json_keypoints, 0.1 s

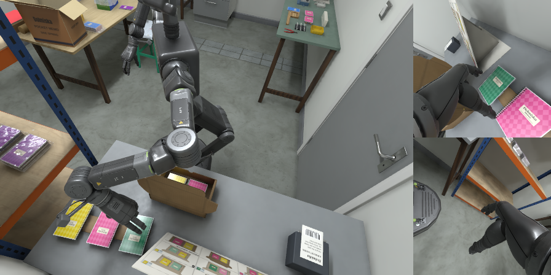R 227 -340 862, 5 -3 -100, 64 77 1, 95, tips 15 -8 124, 24 102 125, 7 102 125, -10 40 66, -21 39 60. L 290 640 922, -4 -4 -100, 76 -65 -1, 96, tips 15 12 123, 24 -105 124, 6 -106 125, -10 -40 67, -22 -39 60. Base. Camera 139 907 1689, -22 -58 -79, -96 26 8
{"right": {"points": [221.6, -335.5, 981.7, 190.5, -383.8, 861.6, 264.3, -295.2, 862.2], "thumb": [14.6, -8.4, 124.1], "index": [24.0, 101.9, 125.4], "middle": [6.5, 101.9, 125.1], "ring": [-9.8, 40.4, 66.1], "little": [-21.3, 39.3, 59.5]}, "left": {"points": [294.9, 645.0, 1042.2, 333.6, 602.7, 921.9, 245.6, 678.2, 922.9], "thumb": [15.1, 12.3, 123.0], "index": [23.9, -105.4, 124.3], "middle": [6.1, -106.2, 125.3], "ring": [-9.7, -39.8, 66.6], "little": [-21.6, -38.6, 60.2]}, "base": [0.0, 0.0, 0.000]}

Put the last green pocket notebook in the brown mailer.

{"right": {"points": [221.4, -335.4, 981.7, 190.6, -383.5, 861.5, 264.1, -295.2, 862.2], "thumb": [14.7, -8.6, 124.4], "middle": [6.5, 102.5, 124.6], "little": [-20.8, 38.5, 58.9]}, "left": {"points": [276.2, 671.2, 1034.2, 323.5, 638.5, 913.9, 220.8, 692.3, 914.8], "thumb": [15.0, 12.0, 123.1], "index": [23.1, -105.7, 124.2], "ring": [-9.7, -39.9, 66.5], "little": [-21.5, -38.6, 60.1]}}
